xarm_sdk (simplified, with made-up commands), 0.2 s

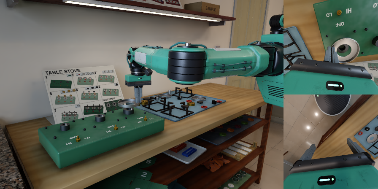R 341 -197 295, 0 0 -100, 28 96 0, 110. L 343 647 122, 0 -1 -100, 2 100 -1, 3. Base. Camera -522 961 381, 91 -35 -24, -36 -93 0
right.set_servo_cartesian([341.3, -197.4, 295.4, -179.7, -0.1, 163.6])
right.set_gripper_position(850)
left.set_servo_cartesian([342.7, 647.3, 121.6, -179.4, 0.0, 178.7])
left.set_gripper_position(22)
base.move(0.0, 0.0, 0.0)

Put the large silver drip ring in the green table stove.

right.set_servo_cartesian([341.4, -197.4, 295.3, -179.8, -0.1, 163.6])
left.set_servo_cartesian([342.5, 647.5, 111.1, -180.0, -0.4, 178.7])
left.set_gripper_position(0)
base.move(0.1, -0.1, 0.0)
